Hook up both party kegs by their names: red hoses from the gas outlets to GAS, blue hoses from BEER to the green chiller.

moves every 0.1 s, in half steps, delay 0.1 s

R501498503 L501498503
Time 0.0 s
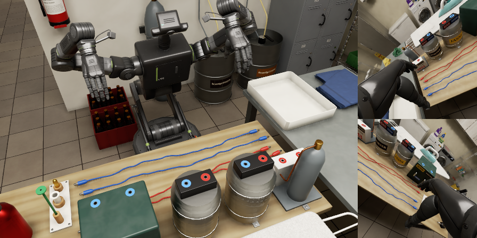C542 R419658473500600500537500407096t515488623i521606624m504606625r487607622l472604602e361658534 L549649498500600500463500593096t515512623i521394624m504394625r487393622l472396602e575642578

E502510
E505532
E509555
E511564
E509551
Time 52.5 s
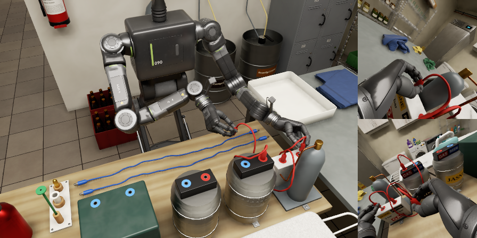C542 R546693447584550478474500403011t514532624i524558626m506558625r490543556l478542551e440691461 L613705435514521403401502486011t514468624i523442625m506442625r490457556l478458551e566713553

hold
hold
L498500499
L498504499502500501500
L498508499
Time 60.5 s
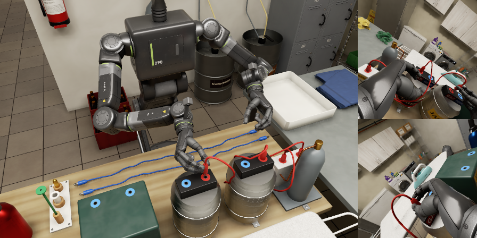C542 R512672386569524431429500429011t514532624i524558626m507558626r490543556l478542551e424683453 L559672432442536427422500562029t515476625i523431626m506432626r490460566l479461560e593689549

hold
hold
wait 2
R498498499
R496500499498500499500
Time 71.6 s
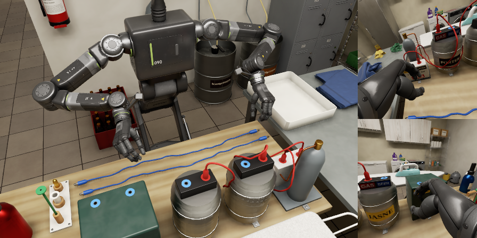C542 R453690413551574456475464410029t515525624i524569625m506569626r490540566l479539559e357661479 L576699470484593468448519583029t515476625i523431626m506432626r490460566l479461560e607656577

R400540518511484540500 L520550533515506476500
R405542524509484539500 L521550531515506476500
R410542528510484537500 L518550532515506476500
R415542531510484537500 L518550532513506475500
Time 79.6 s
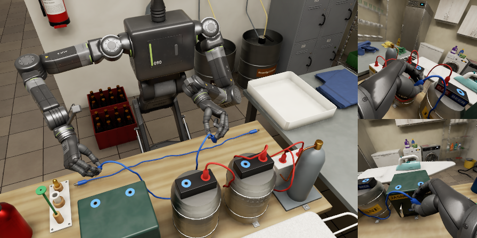C542 R425683395573567487491490401011t514532625i524558625m507558625r490543556l478542551e348644489 L521673418485548413405519526011t514468624i523443626m506442625r490458556l478459551e546703510

R524470481504508465500 L445462434472486524500e452456438
R524470481503508467500 L450468431476486521500e470442436
R526472481502508469500 L454480426478486520500e473436438
R522472485504508472500 L458486426481488519500t501483495r499499500l500499500e472432441
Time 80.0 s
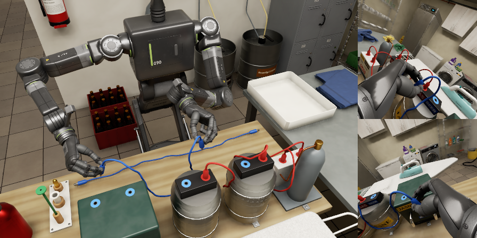C542 R430677391585550483484495401011t514532625i524558625m507558625r490543556l478542551e350648487 L510665405489530405401508514011t514468624i523443626m506442625r490458556l478459551e538693498

R519476488502506477500 L473504433487492512500t501481493i499510496m500508496e487438453
R513480492502504482500e505502491 L486516444t502479492i498511496m500509496e500446464
R512486496500502487500 L496520463t502478492e506462477
R509492499500502494500 L501512479e505476487
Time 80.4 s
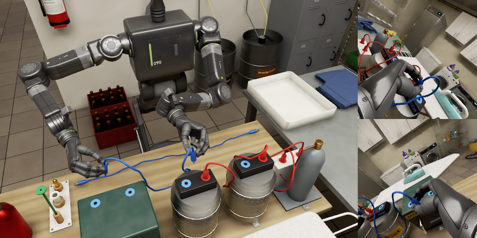C542 R433673388590538481480499402011t514532625i524558625m507558625r490543556l478542551e351649486 L505666393492522403400502509010t514468624i524443625m507442625r490457556l478458551e537684492

Lt502482494i498510496m499508496e502488494
Lt502485495i499508497m499507497
R502496505
hold
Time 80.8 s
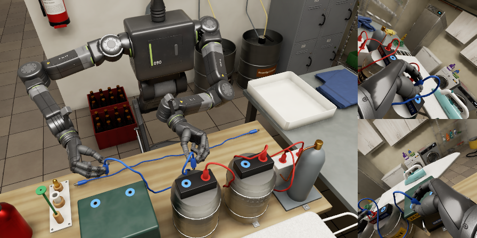C542 R433672387591536481479500402011t514532625i524558625m507558625r490543556l478542551e351649485 L505667390491522403400502509011t514468624i524443625m506442625r490457556l478458551e538681490

hold
L501498503
Rt501518495m499492497
R504496506 L501498504
R506496508 L502498507
hold
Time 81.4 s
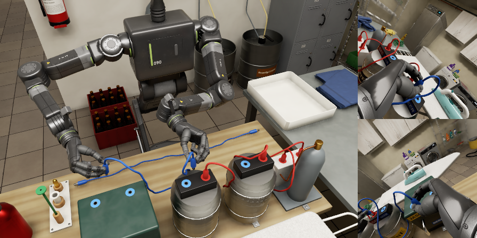C542 R433672387591536481479500402011t514532625i524558625m507558626r490543556l478542551e351649485 L505668390491523403400502509011t514468624i524444625m506442625r490457556l478458551e538681490

R504496506
hold
hold
L489502483497500501500e489484490
L478506467495500502500e478468479
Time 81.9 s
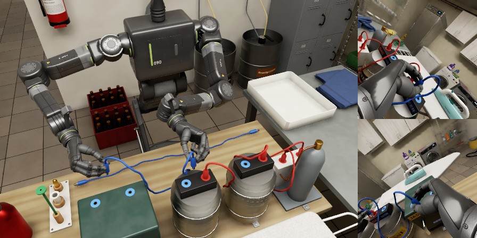C542 R434672388591536481479500402011t514532625i524558625m507558626r490543556l478542551e351649485 L505668390491522403400502509011t514468624i524444625m506442625r490457556l478458551e537681490

L472514454493500502500e469458474
L475518457493500502500t503483495i498508497e467462480
L483516471t503485495e473472486
L491508488t503482494i498509496m499508496e486480491
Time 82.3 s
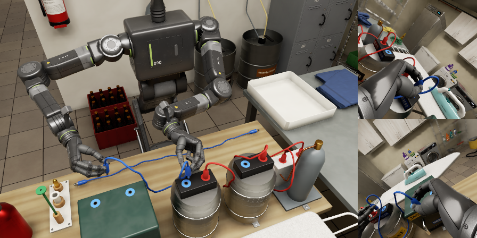C542 R434672388591536481479500402011t514532625i524558625m507558626r490543556l478542551e351649485 L500671382491518402400501509011t514468624i524443625m506442625r489457556l478458551e532674486

Lt502484495i498508497m499507497
L501498503
hold
Lm500506497
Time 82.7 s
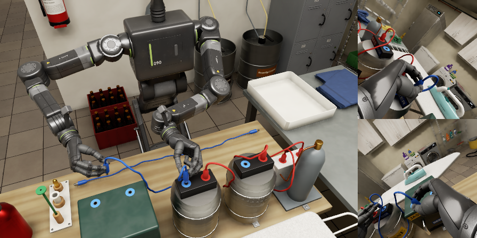C542 R434672388591536481479500402011t514532625i524558625m507558626r490543556l478542551e351649485 L499672381491518402400501509011t514468624i524443625m506442625r490457556l478458551e532673485

hold
L501498503
L503500503499500497500e501492498
L503504503499500496500e501490496
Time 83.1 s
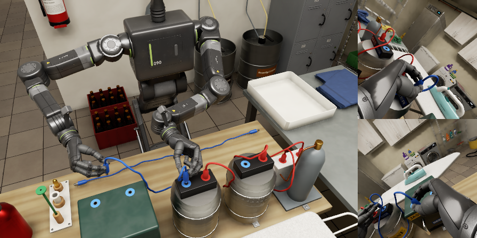C542 R434672388591536481479500402011t514532625i524558625m507558626r490543556l478542551e351649485 L499672381491518402400501509011t514468624i524443625m506442625r489457556l478458551e532673485

L504508501e501490496
L501510503e499494497
hold
L501500503
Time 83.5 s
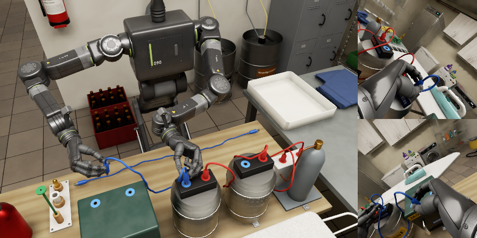C542 R434672388591536481479500402011t514532625i524558625m507558626r490543556l478542551e351649485 L499674381491518402400503509011t514468624i524443625m506442625r490457556l478458551e532671485

hold
hold
L501504503t502481494i498510496m500508497
L501510504t504470488i497516493m499513494e499496497
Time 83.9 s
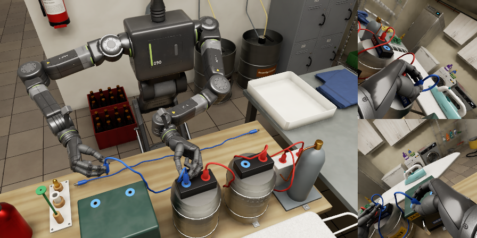C542 R434672388591536481479500402011t514532625i524558625m507558626r490543556l478542551e351649485 L499674380491518402400503509011t514468624i524443625m506442625r490457556l478458551e532671485

L499516504t504467485i496518492m499515493e497494497
L499520502t505463482i495520491m499517491e497492497
L498524499t505460478i494522489m499519489
L496524499t506456474i494525487m497521487
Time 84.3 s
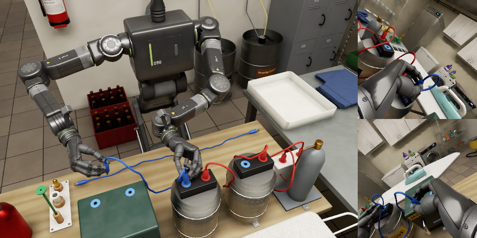C542 R434672388591536481479499402011t514532625i524558625m507558626r490543556l478542551e351649485 L499676381491518402400503509009t516467624i526444625m510442625r489457556l478458551e532670484

L496524499i492523488
L496530499
L495536496t506457474m499522487e480522508
L493540495e480524510
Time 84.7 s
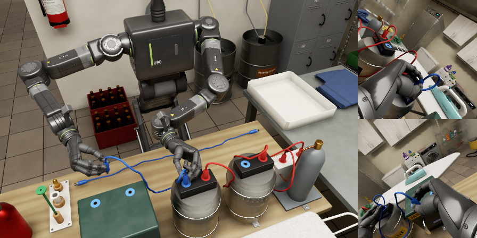C542 R434672389591536480479499402011t514532625i524558625m507558626r490543556l478542551e351649485 L499677381492516402400504509008t516466623i526443626m506441625r489457556l478458551e531670484

L495540496
L496532494t506456474i492527487m499525486
hold
hold
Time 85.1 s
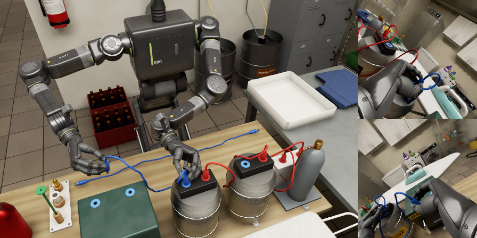C542 R434672389591536480479499402011t514532625i524558625m507558626r490543556l478542551e351649485 L498679381493516402400504508008t517464623i526441626m506441625r489457556l478458551e529673485

hold
L498522495
L499512496
L503502499
L503494499
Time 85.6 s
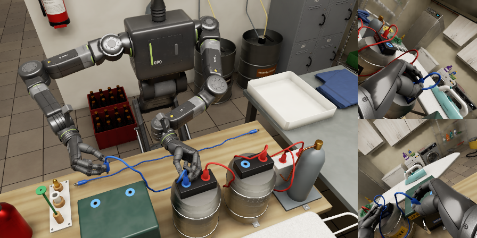C542 R434672389591536480479499402011t514532625i524558625m507558626r490543556l478542551e351649485 L499678381493516402400504508008t517464623i527441626m506441625r489457556l478458551e530673485

L503490499
L501488498e504486495
Le501486496
L500490500
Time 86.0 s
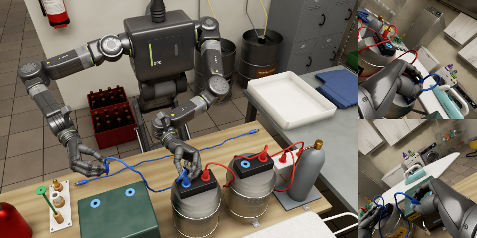C542 R434672388591536480479500402011t514532625i524558625m507558626r490543556l478542551e351649485 L499678381492519402400503509008t515465624i526443626m505442625r489457556l478458551e532671485

hold
hold
L502500501t505464482i494521491m500519490
L504506499t501487496i498507498m500507498
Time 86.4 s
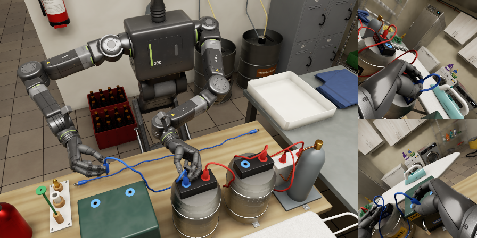C542 R434672388591536481479500402011t514532625i524558625m507558626r490543556l478542551e351649485 L499678381492519402400503509008t515465624i525443626m505442625r489457556l478458551e532671485

L504508499t500501500i500499500m501500500
Li499498500m503498500
L503504499t499501500i500498500m501497500
Re502516501 Lt499501499i500498499m500497500
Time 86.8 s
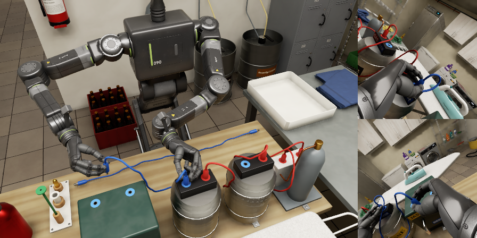C542 R434672388591536480479499402011t514532625i524558625m507558626r490543556l478542551e351649485 L499678381491518402400503509013t516468624i526440626m506440625r489457556l478458551e532672485

Lt499504499i500494499m500494500r500501502l500501501
Re500524506 Lt499509500i499488499m500490500l500500503
Re503526503 Lt499509500i498491499m501493500r501502508l500501504
Re502532507 Lt500508500i498496500m501497500l501502506
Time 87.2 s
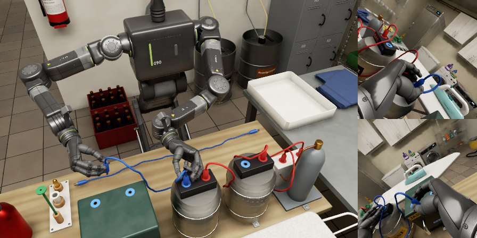C542 R434672388591536480479499402011t514532625i524558625m507558626r490543556l478542551e351652486 L499678381492518402400503509026t515474624i525432625m505433625r490459557l478458553e532672485

Re505534504 Lt500505500r501501507l501502503
Re507538505 Lr500500507l500500502
Re509544505 Lt500498501i500501500r500500507l500500502
R504500501500504500500e508542507 L509502499t500496501r499498507l501501503
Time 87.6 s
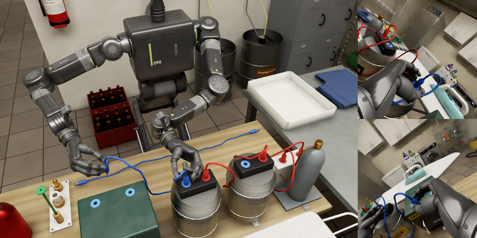C542 R434672388591536481479499402011t514532625i524558625m507558626r490543556l478542551e352658487 L498678381492519402400503509034t515480624i524430625m506431625r491462565l478460557e532672485

R505500504501510498500e503528510 L510500501r499497507l501501502
R510496508499518497500 L512498513r499497506
R514494514497526497500 L513494530
R513494517497534497500 L511490553500504500500r500498503
